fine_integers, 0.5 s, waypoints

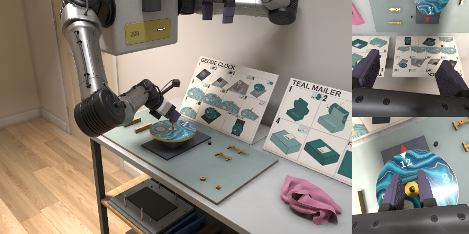R 173 38 141, 13 72 -69, 98 -18 0, 24. L 275 145 503, 1 -5 -100, -98 18 -2, 94. Base. Camera 1006 -779 670, -64 64 -42, 70 71 1
17306,3826,14113,-19202,-15919,-8239,2449,27488,14461,50251,19932,-23984,758,9400,0,0,0

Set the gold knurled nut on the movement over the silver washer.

17310,3973,13557,-19206,-15920,-8243,48,27498,14457,50263,19933,-23985,761,9400,-8,4,0
